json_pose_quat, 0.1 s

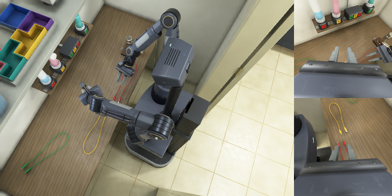R 339 -51 157, 7 70 -71, 99 -11 -1, 27. L 403 155 375, 66 -31 -68, -42 -91 0, 27. Base. Camera -83 429 1526, 15 -32 -94, -88 -48 3
{"right": {"position": [0.339, -0.051, 0.157], "rotation": [0.258, -0.688, -0.617, -0.282], "gripper": 0.027}, "left": {"position": [0.403, 0.155, 0.375], "rotation": [0.087, 0.895, -0.197, 0.390], "gripper": 0.027}, "base": [0.000, 0.000, 0.000]}

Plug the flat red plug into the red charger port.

{"right": {"position": [0.331, -0.037, 0.119], "rotation": [0.268, -0.638, -0.675, -0.255]}}
